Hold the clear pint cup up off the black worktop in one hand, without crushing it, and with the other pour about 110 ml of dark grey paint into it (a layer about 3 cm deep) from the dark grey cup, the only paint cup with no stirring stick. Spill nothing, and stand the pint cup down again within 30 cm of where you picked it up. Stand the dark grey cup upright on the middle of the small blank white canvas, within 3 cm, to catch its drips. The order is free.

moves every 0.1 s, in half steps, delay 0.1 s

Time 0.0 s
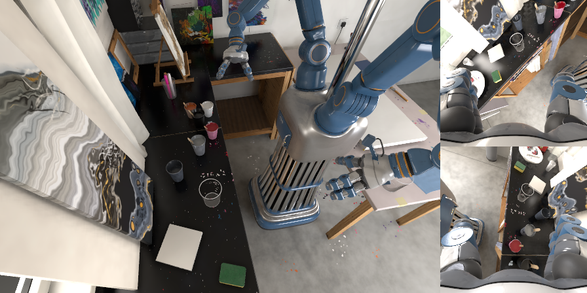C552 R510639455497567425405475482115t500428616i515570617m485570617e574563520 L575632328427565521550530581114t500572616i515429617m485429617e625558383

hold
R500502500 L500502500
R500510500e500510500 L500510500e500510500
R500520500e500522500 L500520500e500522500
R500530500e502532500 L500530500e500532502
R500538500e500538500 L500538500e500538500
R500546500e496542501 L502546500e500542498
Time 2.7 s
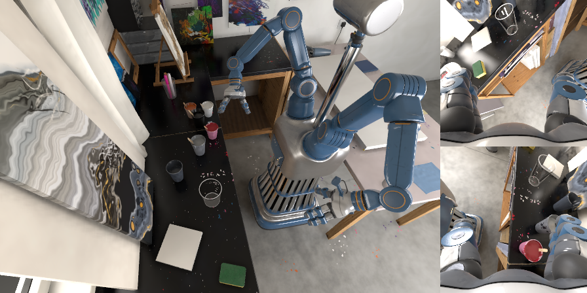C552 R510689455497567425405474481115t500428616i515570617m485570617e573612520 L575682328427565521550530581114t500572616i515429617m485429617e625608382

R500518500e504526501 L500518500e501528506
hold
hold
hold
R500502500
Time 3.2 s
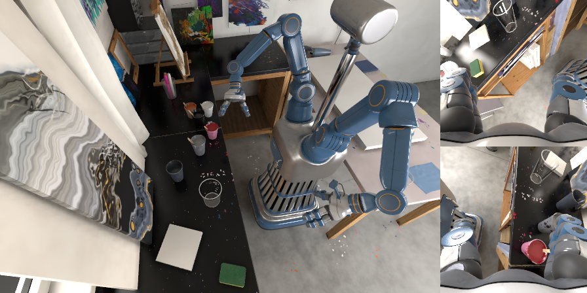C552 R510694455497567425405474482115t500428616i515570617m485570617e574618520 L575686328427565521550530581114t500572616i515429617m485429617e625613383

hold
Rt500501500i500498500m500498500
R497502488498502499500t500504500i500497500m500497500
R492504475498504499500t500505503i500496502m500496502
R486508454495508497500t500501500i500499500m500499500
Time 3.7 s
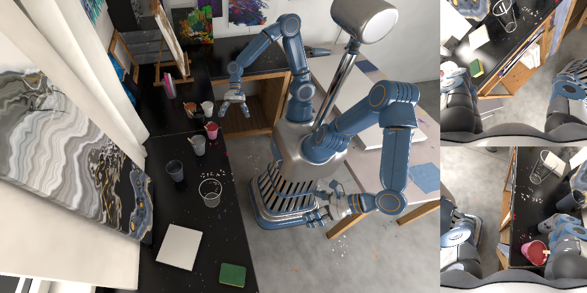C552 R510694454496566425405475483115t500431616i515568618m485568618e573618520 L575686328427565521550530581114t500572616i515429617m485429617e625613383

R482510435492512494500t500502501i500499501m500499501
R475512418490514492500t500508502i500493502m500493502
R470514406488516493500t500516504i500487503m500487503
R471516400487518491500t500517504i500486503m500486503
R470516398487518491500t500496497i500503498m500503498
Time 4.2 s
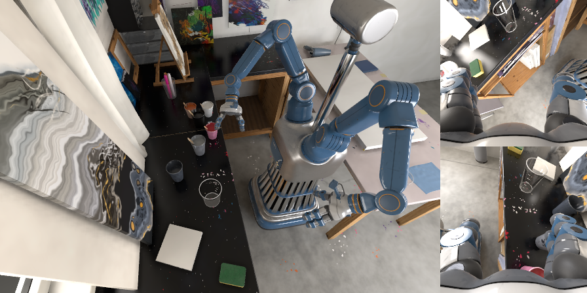C552 R503697433491560420402480496098t500440620i515561620m485561620e562622514 L575687328427565521550530581114t500572616i515429617m485429617e625613383

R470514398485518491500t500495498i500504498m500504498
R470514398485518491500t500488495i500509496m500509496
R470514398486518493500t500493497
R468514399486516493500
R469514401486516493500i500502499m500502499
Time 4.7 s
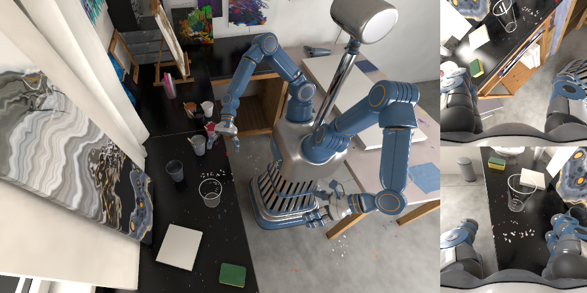C552 R494702404482551416402490514107t500435617i515564618m485564618e546632503 L575687328427565521550530581114t500572616i515429617m485429617e625613383

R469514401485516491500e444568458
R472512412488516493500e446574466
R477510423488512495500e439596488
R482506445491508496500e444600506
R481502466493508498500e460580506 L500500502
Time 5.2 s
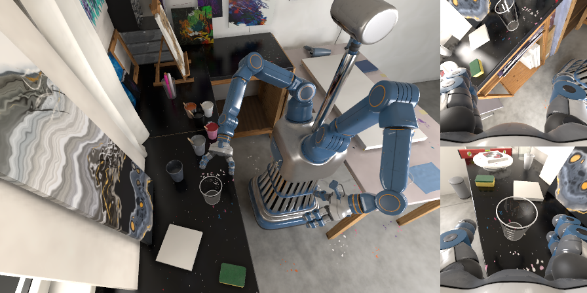C552 R488706382476543413403498526109t500433616i515565617m485565617e531651493 L575687328427565521550530581114t500572616i515429617m485429617e625613383

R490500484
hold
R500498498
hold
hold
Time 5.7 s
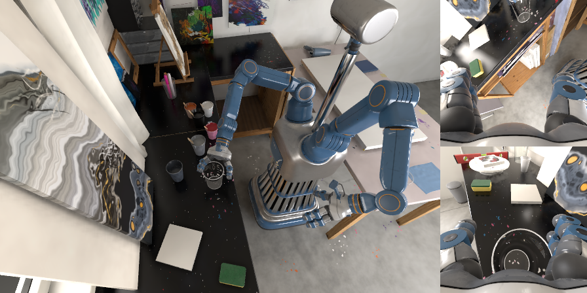C552 R486706377473541413404500529109t500433616i515565617m485565617e526661494 L575687328427565521550530581114t500572616i515429617m485429617e625613383

R504500516500502500500t500502500i500498500m500498500
R506500533500504500500i500499500m500499500
R506498558498506500500t500504501i500497501m500497501
R510500574498506500500t500502500i500498500m500498500
R511508578500508500500i500499500m500499500
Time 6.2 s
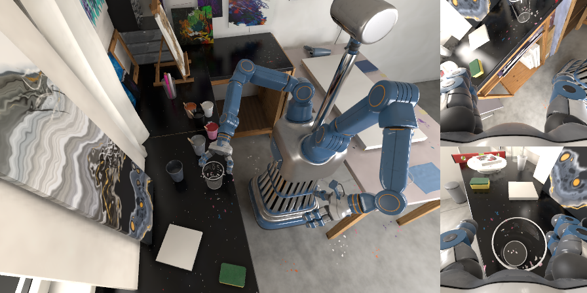C552 R487706384471541414405500532106t500435616i515564617m485564617e524666503 L575687328427565521550530581114t500572616i515429617m485429617e625613383

R509518568500508500500t500503501i500497501m500497501
R498542525t500499500i500501500m500501500e493562529
R489564480500502500500t500502500i500498500m500498500e482576484
R483564457t500503500i500497500m500497500e481564457
R484548452t500501499i500499499m500499499e486544452
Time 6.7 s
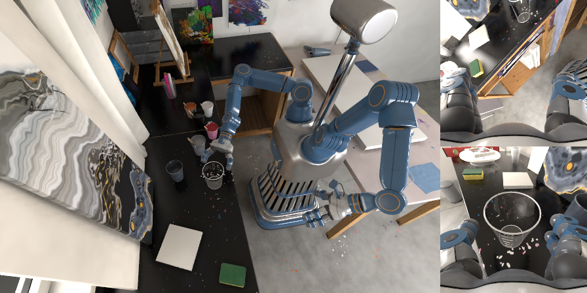C552 R487717393466540415407500537102t500438616i515561618m485561618e523680515 L575687328427565521550530581114t500572616i515429617m485429617e625614383

R489532464t500505500i500495500m500495500e491532463
R491516473t500510500i500490500m500490500e495514470
R495508487t500511500i500488500m500488500e498504482
R499502496t500511500i500489500m500489500e500506498
Rt500498500i500501500m500489500e500500498
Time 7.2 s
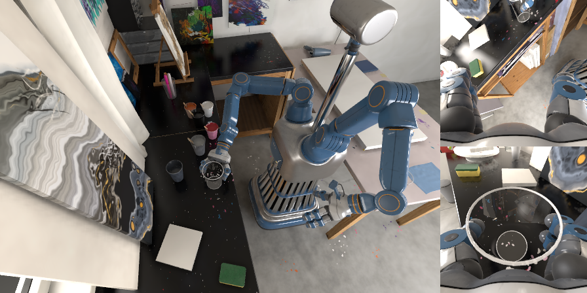C552 R484723386466541415407500537084t500446616i515553618m485552618e520687506 L575687328427565521550530581114t500572616i515429617m485429617e625614383

Rt500501500i500499500m500501500
Rt500503500i500497500m500499500
Rt500506500i500497500m500501500
Rm500499500
Ri500496500m500497500
hold
